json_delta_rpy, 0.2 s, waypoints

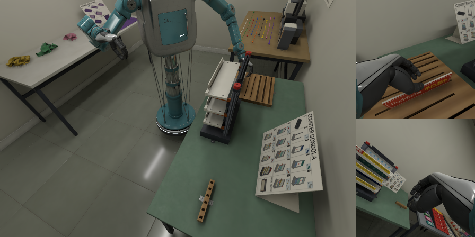R 392 -396 1228, 44 25 -86, 75 43 50, 19, tips 15 30 125, 24 64 126, 6 64 125. L 390 476 839, 33 -38 -86, -76 -65 -1, 18, tips 15 -31 124, 24 -64 126, 6 -64 125. Base. Camera 1213 -452 1600, -63 25 -74, 42 91 -5

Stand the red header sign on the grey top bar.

{"right": {"grip": 0.21, "thumb": {"thumb_x": 0.1, "thumb_y": -0.8, "thumb_z": 0.0}, "index": {"index_x": 0.0, "index_y": 0.4, "index_z": 0.1}, "middle": {"middle_x": 0.0, "middle_y": -0.1, "middle_z": -0.1}}, "left": {"position": {"x": 1.0, "y": -0.1, "z": -13.0}, "thumb": {"thumb_x": 0.0, "thumb_y": 0.8, "thumb_z": 0.7}, "index": {"index_x": 0.0, "index_y": 0.1, "index_z": 0.0}, "middle": {"middle_x": 0.0, "middle_y": -0.9, "middle_z": 0.0}}, "base": {"forward": -0.1, "left": 0.0, "turn_left": 0.0}}
